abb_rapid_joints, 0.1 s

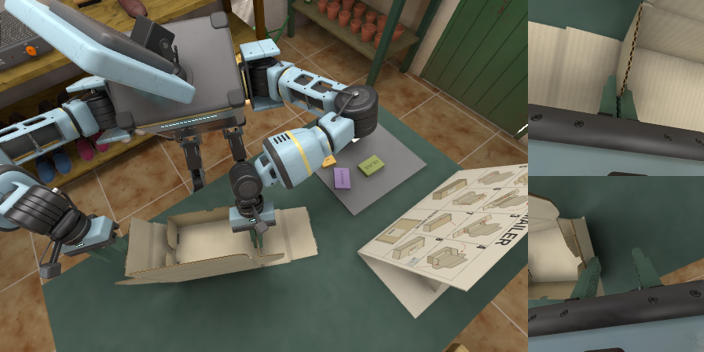R joints 150 50 -98 108 -74 81 -120, 520 -208 116, 20 19 -96, -1 -98 -19, 46. L joints 142 35 -105 116 -105 74 -98, 542 121 18, 45 -3 -89, -5 -100 0, 2. Torso joints 295. Base. Camera 748 141 734, -49 5 -87, 21 98 -7
T_ROB_R: MoveAbsJ [150.5,50.4,-98.1,108.2,-74.2,81.2,-120.2], vmax, fine, tool0;
T_ROB_R: g_MoveTo 46.2;
T_ROB_L: MoveAbsJ [142.0,34.7,-104.8,116.0,-105.4,74.2,-98.2], vmax, fine, tool0;
T_ROB_L: g_MoveTo 2.2;
Set_torso [294.9];
Set_base [0.0,0.0,0.0];

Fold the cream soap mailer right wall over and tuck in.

T_ROB_R: MoveAbsJ [152.5,46.2,-97.8,109.4,-78.9,81.0,-114.5], vmax, fine, tool0;
T_ROB_R: g_MoveTo 63.6;
T_ROB_L: MoveAbsJ [140.6,34.5,-106.0,115.7,-107.1,73.3,-97.8], vmax, fine, tool0;
T_ROB_L: g_MoveTo 0.0;
Set_base [0.1,0.0,0.0];
